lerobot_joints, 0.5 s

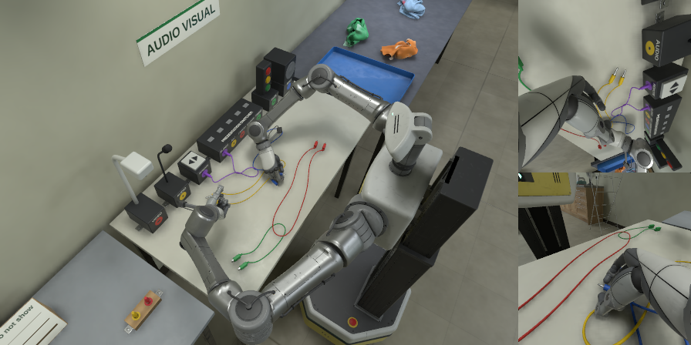R joints 95 32 -120 79 -19 69 97, 473 -23 4, -44 -27 -86, -51 86 0, 11, tips 17 31 122, 18 70 124, 7 47 80, -11 43 71. L joints 42 90 -52 104 -43 50 -70, 563 273 156, 30 -95 -8, 3 -7 100, 11, tips 17 -31 122, 18 -71 123, 7 -47 80, -11 -44 71. Torso joints 559. Base. Camera 49 790 1206, 34 -51 -79, -83 -56 0
{"right_j1.pos": 94.7, "right_j2.pos": 32.3, "right_j3.pos": -119.6, "right_j4.pos": 79.4, "right_j5.pos": -18.7, "right_j6.pos": 69.4, "right_j7.pos": 96.8, "right_grip.pos": 11, "right_thumb_x.pos": 16.5, "right_thumb_y.pos": 31.4, "right_thumb_z.pos": 122.2, "right_index_x.pos": 18.2, "right_index_y.pos": 70.2, "right_index_z.pos": 123.8, "right_middle_x.pos": 6.7, "right_middle_y.pos": 47.0, "right_middle_z.pos": 80.5, "right_ring_x.pos": -11.2, "right_ring_y.pos": 43.4, "right_ring_z.pos": 71.2, "left_j1.pos": 41.9, "left_j2.pos": 89.7, "left_j3.pos": -52.4, "left_j4.pos": 104.1, "left_j5.pos": -43.0, "left_j6.pos": 49.9, "left_j7.pos": -69.6, "left_grip.pos": 11, "left_thumb_x.pos": 16.5, "left_thumb_y.pos": -31.2, "left_thumb_z.pos": 122.0, "left_index_x.pos": 17.8, "left_index_y.pos": -70.5, "left_index_z.pos": 123.4, "left_middle_x.pos": 6.7, "left_middle_y.pos": -46.9, "left_middle_z.pos": 79.9, "left_ring_x.pos": -10.8, "left_ring_y.pos": -43.8, "left_ring_z.pos": 71.1, "t1.pos": 558.6, "forward.pos": 0.0, "left.pos": 0.0, "turn_left.pos": 0.0}

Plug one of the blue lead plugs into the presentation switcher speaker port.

{"right_j1.pos": 94.2, "right_j2.pos": 30.8, "right_j3.pos": -119.5, "right_j4.pos": 76.3, "right_j5.pos": -18.1, "right_j6.pos": 70.9, "right_j7.pos": 96.3, "right_grip.pos": 11, "right_thumb_x.pos": 16.7, "right_thumb_y.pos": 31.3, "right_thumb_z.pos": 122.6, "right_index_x.pos": 18.1, "right_index_y.pos": 69.9, "right_index_z.pos": 123.9, "right_middle_x.pos": 6.6, "right_middle_y.pos": 47.9, "right_middle_z.pos": 80.1, "right_ring_x.pos": -10.2, "right_ring_y.pos": 43.4, "right_ring_z.pos": 71.2, "left_j1.pos": 42.0, "left_j2.pos": 89.6, "left_j3.pos": -52.5, "left_j4.pos": 104.0, "left_j5.pos": -43.0, "left_j6.pos": 49.9, "left_j7.pos": -69.6, "left_grip.pos": 11, "left_thumb_x.pos": 16.6, "left_thumb_y.pos": -31.1, "left_thumb_z.pos": 122.0, "left_index_x.pos": 17.8, "left_index_y.pos": -69.5, "left_index_z.pos": 123.2, "left_middle_x.pos": 6.6, "left_middle_y.pos": -47.1, "left_middle_z.pos": 80.3, "left_ring_x.pos": -10.8, "left_ring_y.pos": -43.9, "left_ring_z.pos": 70.7, "t1.pos": 558.3, "forward.pos": -0.2, "left.pos": -0.3, "turn_left.pos": 0.0}
